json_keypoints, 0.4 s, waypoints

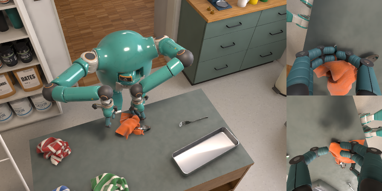R 463 -205 975, -1 0 -100, -91 41 1, 26, tips 0 -22 130, 12 21 131, -12 21 130. L 408 -35 870, 0 0 -100, 91 42 0, 1, tips 0 12 130, 12 -7 129, -12 -6 129. Base. Camera 1274 -280 2101, -62 20 -76, 32 95 -1
{"right": {"points": [463.7, -204.9, 1094.8, 483.7, -214.3, 974.7, 442.0, -195.4, 975.0], "thumb": [0.0, -22.2, 129.6], "index": [11.5, 20.8, 130.7], "middle": [-11.5, 20.6, 130.5]}, "left": {"points": [408.0, -35.0, 989.9, 417.4, -30.6, 869.9, 398.1, -39.5, 870.0], "thumb": [0.0, 12.0, 130.4], "index": [11.5, -7.2, 129.1], "middle": [-11.5, -5.5, 129.4]}, "base": [0.0, 0.0, 0.000]}

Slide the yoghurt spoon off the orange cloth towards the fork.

{"right": {"points": [463.5, -204.5, 1095.0, 483.6, -214.0, 974.8, 441.9, -195.1, 975.1], "thumb": [0.0, -22.3, 129.4], "index": [11.5, 20.6, 130.7], "middle": [-11.5, 21.1, 131.1]}, "left": {"points": [403.2, -26.1, 991.7, 412.4, -22.1, 871.7, 394.2, -30.3, 871.7], "thumb": [0.0, 5.3, 125.9], "index": [11.5, -4.2, 128.4], "middle": [-11.5, -2.5, 127.9]}, "base": [-0.1, 0.3, 0.000]}
